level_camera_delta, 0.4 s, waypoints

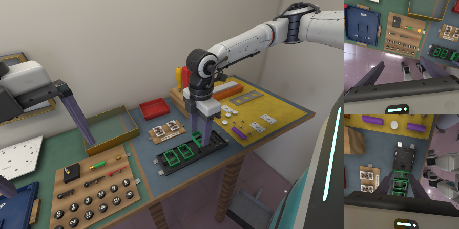R 61 408 385, 0 100 0, 44 0 -90, 60. L -243 230 177, 0 100 0, 67 0 75, 128. Base. Camera 474, -5 62 78, 100 9 0

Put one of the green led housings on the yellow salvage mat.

R616496589500500500484 L500500500
